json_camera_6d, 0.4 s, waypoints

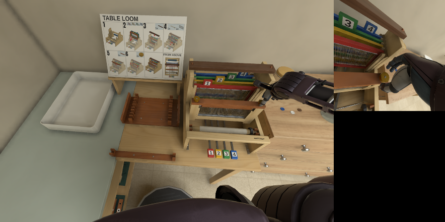R 415 -46 609, 0 56 83, 63 -65 43, 40, tips 13 13 104, 20 66 105, 5 65 105, -9 34 55, -18 33 48. Base. Head -10 56. Camera 1489, 0 -56 -83
{"arm": {"position": [0.415, -0.046, 0.609], "rotation": [-0.777, -0.520, 0.355, 0.629, -0.646, 0.433], "gripper": 0.040, "thumb": [0.013, 0.013, 0.104], "index": [0.020, 0.066, 0.105], "middle": [0.005, 0.065, 0.105], "ring": [-0.009, 0.034, 0.055], "little": [-0.018, 0.033, 0.048]}, "base": [0.000, 0.000, 0.000], "head": [-0.172, 0.975]}

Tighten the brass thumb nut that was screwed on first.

{"arm": {"position": [0.445, -0.023, 0.544], "rotation": [-0.849, -0.438, 0.294, 0.528, -0.707, 0.470], "gripper": 0.041, "thumb": [0.013, 0.013, 0.104], "index": [0.020, 0.066, 0.105], "middle": [0.005, 0.065, 0.105], "ring": [-0.009, 0.034, 0.055], "little": [-0.018, 0.033, 0.050]}, "base": [0.000, 0.000, 0.000], "head": [-0.172, 0.975]}
